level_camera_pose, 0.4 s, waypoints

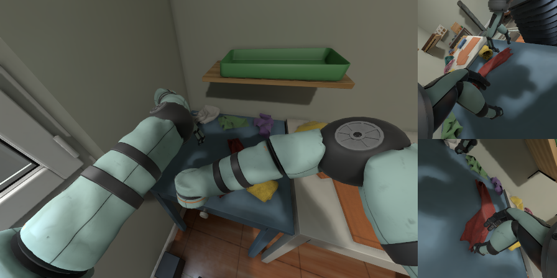R 4 469 252, 5 100 6, 67 -8 74, 41, tips 13 13 105, 18 66 105, 3 66 105. L -100 417 438, 0 100 0, -91 0 43, 52, tips 13 -7 105, 18 -72 106, 3 -72 105. Base. Head 17 29. Camera 1259, -5 68 73, 100 8 0
R501617313505600506567492574041t500500500i500500500m500500500 L475604360500600500409500543052t500500500i500500500m500500500 B500500500 E500500

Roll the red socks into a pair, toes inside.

R501625313506600506569491572040 L475604360500600500409500543053
